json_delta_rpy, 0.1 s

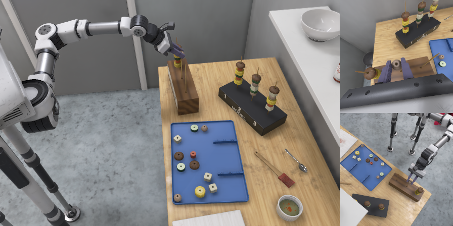R 855 62 238, 66 -28 -70, -39 -92 0, 26. Base. Camera 277 -837 1044, 33 58 -74, 84 -54 -5

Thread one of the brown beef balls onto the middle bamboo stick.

{"arm": {"position": {"x": -0.1, "y": -0.3, "z": -13.4}, "grip": 0.21}}
